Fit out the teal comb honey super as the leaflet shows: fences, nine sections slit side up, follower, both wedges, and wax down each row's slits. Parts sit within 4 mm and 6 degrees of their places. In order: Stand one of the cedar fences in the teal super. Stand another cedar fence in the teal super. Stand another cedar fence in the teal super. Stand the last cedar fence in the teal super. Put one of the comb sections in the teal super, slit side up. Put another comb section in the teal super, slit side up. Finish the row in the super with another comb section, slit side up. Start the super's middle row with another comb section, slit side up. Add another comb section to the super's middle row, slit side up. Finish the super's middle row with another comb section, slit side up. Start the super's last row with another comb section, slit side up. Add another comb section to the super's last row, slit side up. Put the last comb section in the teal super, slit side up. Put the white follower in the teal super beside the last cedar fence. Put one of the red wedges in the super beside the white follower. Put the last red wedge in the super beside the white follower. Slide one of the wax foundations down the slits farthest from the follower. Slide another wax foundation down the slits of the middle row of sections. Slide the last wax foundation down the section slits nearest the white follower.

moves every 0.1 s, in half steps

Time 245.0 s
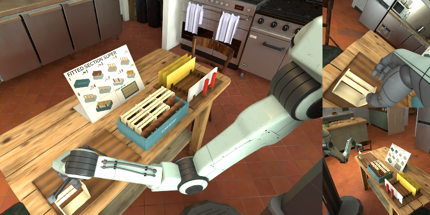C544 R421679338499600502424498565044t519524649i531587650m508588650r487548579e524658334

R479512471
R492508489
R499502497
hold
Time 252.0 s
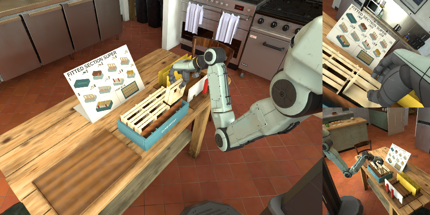C544 R522661462488599510425484564028t520532649i531579650m508579650r487551569e572669382

R495514497499496502500
R496514500
R496514503
R499512502
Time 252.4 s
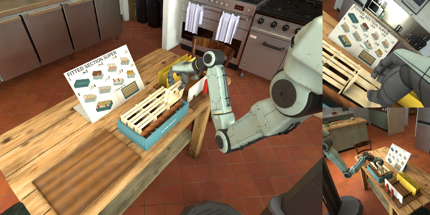C544 R521664462487599510424484563028t520532649i531579650m508579650r487551569e573670381

R501508498
R504504496t500507499i500496499
R507500495
R507500495
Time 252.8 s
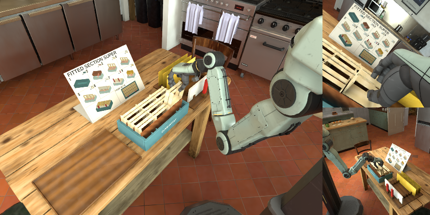C544 R522665462487599510424484563028t520532649i531579650m508579650r487551569e573670379

R501502498498500499500
R496504504496500496500
R491506509493500492500
R488508510491500491500
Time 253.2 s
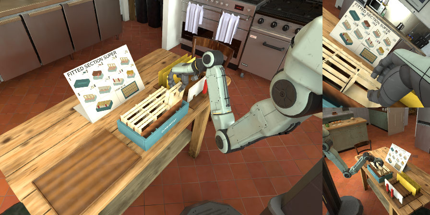C544 R522666462490599507424488563028t520532649i531579650m508579650r487551569e572669381

R490506506495500493500
hold
hold
R501500498500500500500
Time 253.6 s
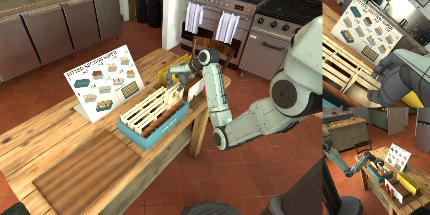C544 R521666463493600504423492564028t520532649i531579650m508579650r487551569e571668383

hold
hold
R494506508490502497500
R490514515481502497500
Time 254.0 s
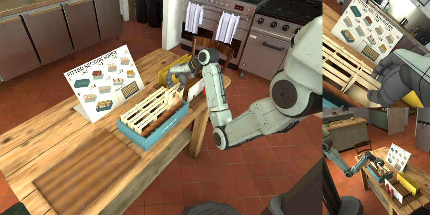C544 R521667463494600503423493564028t520532649i531579650m508579650r487551569e570668385

R495516518481502502500
R504516511488500505500
R504510502
R498508495504500497500
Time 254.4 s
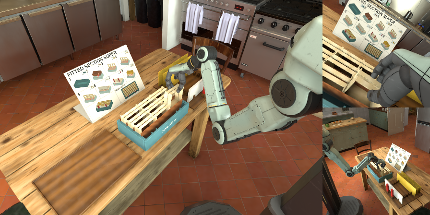C544 R520671465492599492424499565028t520532649i531579650m508579650r487551569e570666388

R493516492508500493500
R491524491511500492500
R496516496
R499504497
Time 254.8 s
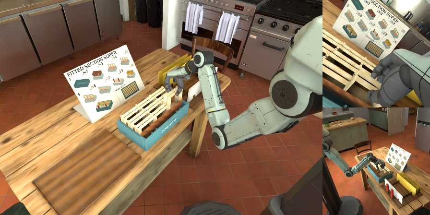C544 R519674464497600498424499565028t520532649i531579650m508579650r487551569e570668384

hold
hold
R500516500503500499500
R498532499
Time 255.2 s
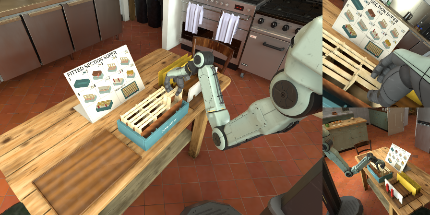C544 R519676464497600499424499565028t520532649i531579650m508579650r487551569e570668383

R499538497
R501534498
R500530500
R500524500
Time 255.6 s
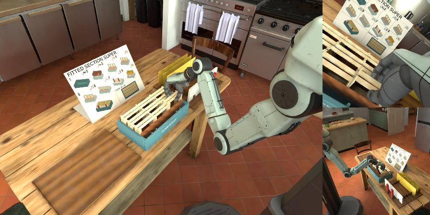C544 R519683464497600499424499565028t520532649i531579650m508579650r487551569e571670379

R500514500
R500508500
hold
hold
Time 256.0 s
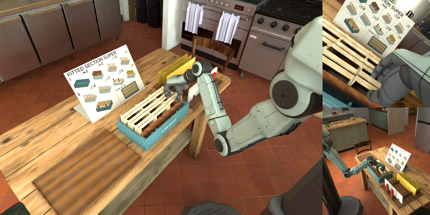C544 R519685464497600499424499565028t520532649i531579650m508579650r487551569e571670378

hold
R503500499t500503500i500498500m500499500
R504500497t501500500i500499500m500499500
Rt500499500i500501500m500501500
hold
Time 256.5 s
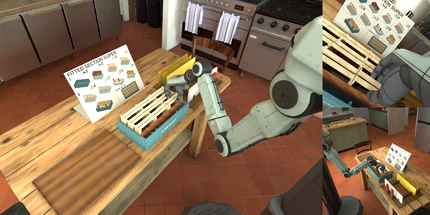C544 R519685463497600499424499565030t520530649i531579650m508580650r487551569e572671378

Rt500499500i500502500m500502500
Rm500502500
Rt500496500i500505500m500505500r500499502
Rr500498505
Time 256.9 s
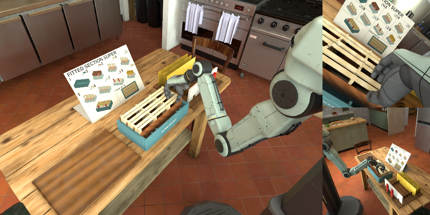C544 R519685463497600499424499565034t520529649i531582650m508583650r487551570e572671378

Rr500498507
Rr500499507
hold
R500490500m500502500r500500503
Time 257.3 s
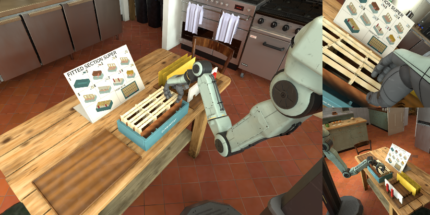C544 R519685463497600499424499565039t520526649i531585650m508585650r487549578e572671378

R500476500
R500466500m500501500
R500464500t500501500m500499500
R500474500m500499500
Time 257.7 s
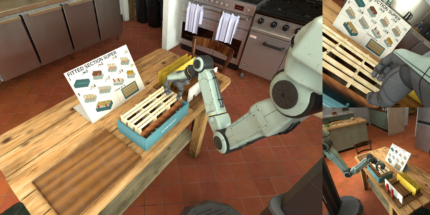C544 R519678463497600499424498565040t520527649i531585650m508586650r487549579e571669380

hold
hold
hold
Rt500498500i499503501m500499499
Rt499489501i497513502m499488493
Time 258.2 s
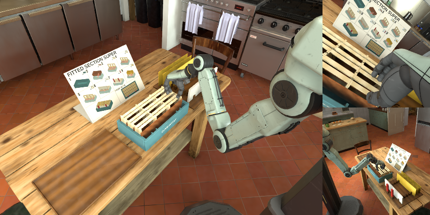C544 R519678463497600499424499565040t520526649i531587651m508585649r487549579e570669381

Rt499475502i495525502m498475473
Rt501470500i494532498m499470453
Rt501472497i494522497m501481453
Ri493514496m501494471
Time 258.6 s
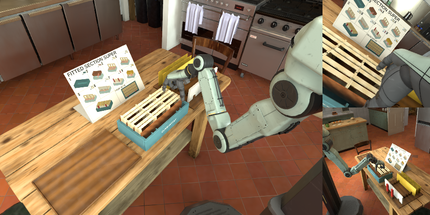C544 R519678463497600499424499565075t520492649i523620650m507553597r487549579e570669381

Rt500491498m501499488
Rm500500495
hold
Rm500500499
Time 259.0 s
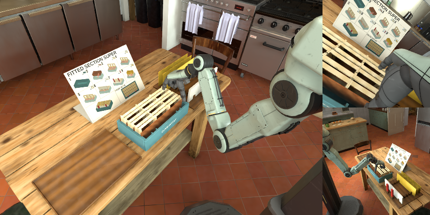C544 R519678463497600499424499565082t520487648i519625648m508553590r487549579e570669381

R502498501t500501501i500493502
R506498505t499505501i500489501
R512500513t499508501i500487501
R520500522t500511501i500489500
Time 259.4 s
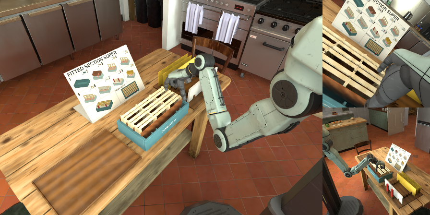C544 R521678465497600499424499565070t519492648i519612650m508553590r487549579e571669382

R528500530t500510500i500490500
R536500539501502498500t500507499i500490500
R544500547t500505499i500489500
R548500551t500507500i500489500
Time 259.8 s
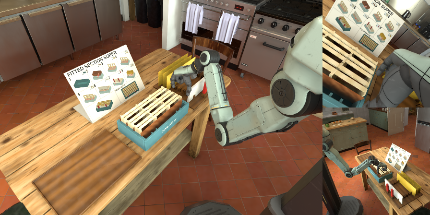C544 R529678474498600499424499565053t519503649i519598650m508553590r487549579e573667387

R552500553502500501500t500510500i500489500
R553500554t500511500i500489500
R552500553502502501500t500511500i500489500
R551498555t500511500i501489500
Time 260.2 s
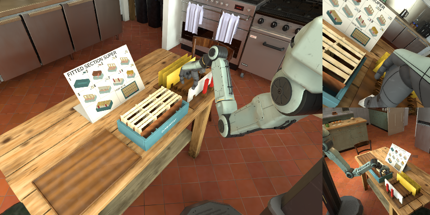C544 R541678486497600500425498566033t519516649i520585650m508552590r487549579e577663395

R551498555503502499500t500511500i500495500
R552500553t500511500i500495500
R553500554503502499500t500511500i500497500
R552500553t500503500i500499500
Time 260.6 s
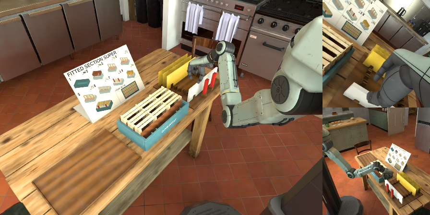C544 R552678498497600501425497567017t519529649i520579650m508552590r487549579e581658403

R552500553t500503499i501494499m500500498r500500499
R552500553503502499500t500501500i500499500m500500499r500500501
R551498555t500505500m500500501
R550500552t500501500m500500501r500500501
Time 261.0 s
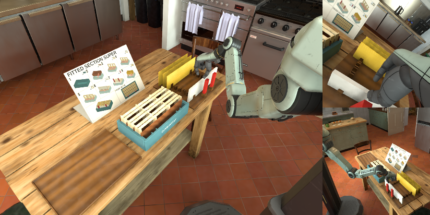C544 R564678510498600502426497567013t520532649i521577650m508552589r487549580e586652411

R545502548t500504499i500497499m500500499r500500499
R536512536t500502500i500501500m500501500r500499500
R523522525i500501500m500500501r500499500
R512524513m500500501r500500501
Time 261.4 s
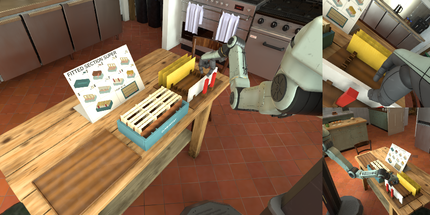C544 R570681518497600501426497567011t520534649i521578650m508553590r487548580e590646417

R503518504
R500510500
hold
Rr500500499
hold
R500502500
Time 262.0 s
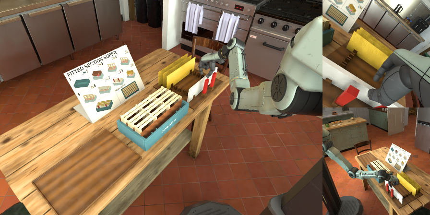C544 R571683518498600502426497567011t520535649i521578650m508553590r487548580e590646417

R498510499
R498520499
R500526500
R500524500
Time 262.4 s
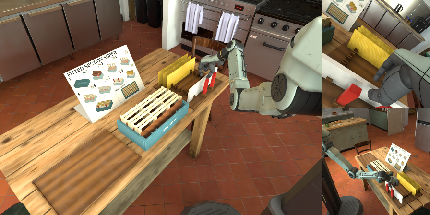C544 R571686518498600502426497567011t520535649i521578650m508553590r487548579e590647416

R500518500
R498510499
R500504500
hold
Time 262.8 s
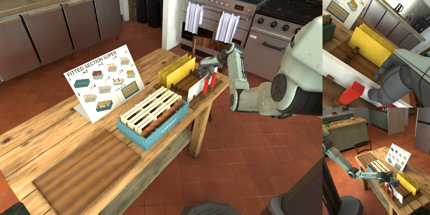C544 R570690518498600502426497567011t520535649i521578650m508553590r487548579e590647416

R500500500
hold
Rt500502500i500499500
Rt500505500i500496500
Rt500505500
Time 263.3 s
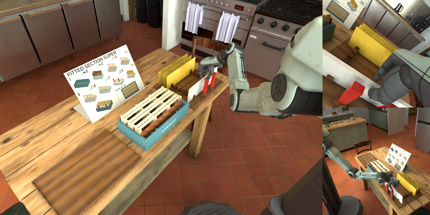C544 R570690518498600502426497567007t520538649i521576650m508552590r487548579e590647416

Rt500505500i501496500
Rt500504500i501496500
Rt499504500i500496500
Rt500504500i500496500
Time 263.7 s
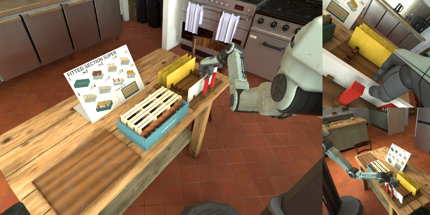C544 R570690518498600502426497567001t520542649i522572650m508552590r487548579e590647416

Rt500501500i500499500
Rt501504498i501496498m500500499r500500499
Rt501508497i501493497m500499496r500500496
Ri501493497
Ri501493498m500500496r500500496
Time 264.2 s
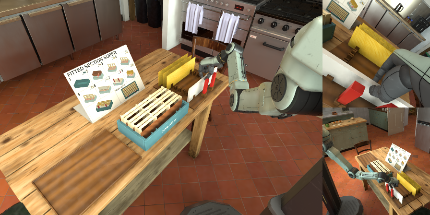C544 R570690518498600502426497567000t520543648i522570649m508552586r487548576e590647416

Rm500500496r500500497
Rm500500496r500500497
Rm500500496r500501497
R500496500
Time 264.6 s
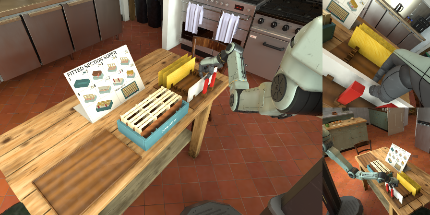C544 R570690518498600502426497567000t520543648i522570649m508552581r487549572e590647416

R500484500m500500496r500501497
R500468500
R501446498m500500497r500501497
R501424498m500501498
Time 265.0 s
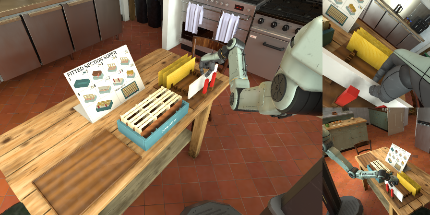C544 R571683518498600502426497567000t520543648i522570649m508552578r487550569e590647417

R497408496
R491402491m500502498r500502499
R476416468
R457438443499500502500
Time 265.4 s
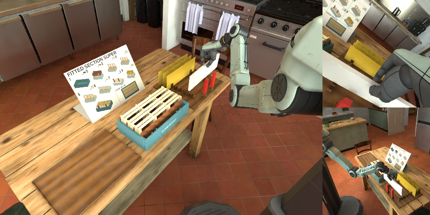C544 R567662513498600503426496567000t520543648i522570649m508555576r487552567e589644419

R444466425
R439486417
R435498416
R435502416498500499500
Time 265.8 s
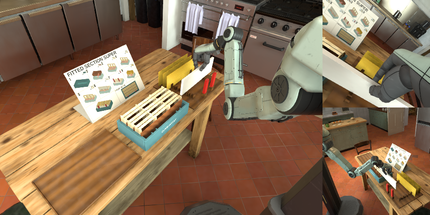C544 R554659495497600504426496568000t520543648i522570649m508555575r487552567e583653410

R437502417
R438500415497502501500
R436500414
R435502416
